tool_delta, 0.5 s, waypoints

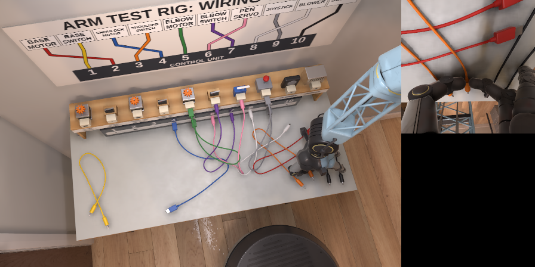R 389 1147 220, 15 98 -16, 96 -10 25, 5, tips 0 -17 156, 30 113 167, 0 11 160, -30 107 170. Base. Camera 1157, 0 96 30, 100 0 0

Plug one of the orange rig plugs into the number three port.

R496502482500500500495t500505498i500487508m500489494r500488506 B500500500
